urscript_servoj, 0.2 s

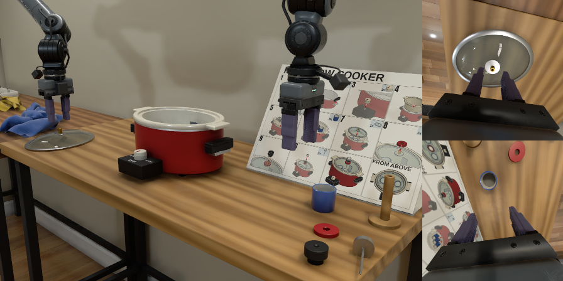R joints 85 76 -122 95 -54 -4 15, 367 -507 136, 0 1 -100, -100 -5 0, 72. L joints 66 66 -124 125 -44 -37 49, 213 301 83, 0 0 -100, 100 5 0, 40. Torso joints 696. Base. Camera -361 -991 369, 67 69 -26, 72 -70 0
servoj([1.4856, 1.3228, -2.1272, 1.6622, -0.9346, -0.0692, 0.2659]) # right
rq_move(61) # right
servoj([1.1499, 1.1436, -2.1608, 2.1762, -0.7630, -0.6470, 0.8562]) # left
rq_move(147) # left
set_torso([0.696])
set_base([0.000, 0.000, 0.0000])

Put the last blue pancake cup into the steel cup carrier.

servoj([1.4153, 1.3000, -2.1344, 1.4851, -0.8541, 0.0167, 0.1486]) # right
servoj([1.1502, 1.1435, -2.1607, 2.1760, -0.7643, -0.6469, 0.8570]) # left
set_base([0.000, 0.000, -0.0001])
